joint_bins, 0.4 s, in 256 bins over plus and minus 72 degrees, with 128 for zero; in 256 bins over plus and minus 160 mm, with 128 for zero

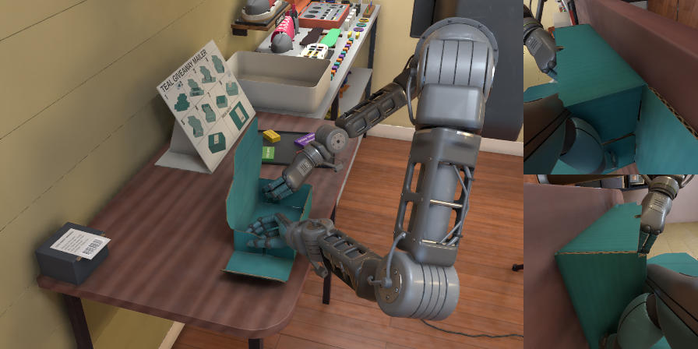R joints 4 42 -51 100 45 -8 -76, 442 -110 873, 76 8 -64, -5 100 6, 16, tips 13 30 124, 17 62 125, 4 60 125, -12 57 122. L joints -2 38 -55 102 -59 -21 12, 424 103 875, 88 15 -45, -14 99 5, 0, tips 10 -40 124, 19 -52 125, 4 -53 124, -13 -52 122. Torso joints 611. Base. Camera 70 1099 1741, 26 -80 -54, -95 -30 -2

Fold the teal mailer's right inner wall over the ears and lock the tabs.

158 137 86 119 143 158 144 50 128 126 127 128 128 128 128 130 128 128 130 128 128 128 128 128 128 128 128 0 128 128 128 128 128 128 128 128 128 128 128 128 128 128 128 128
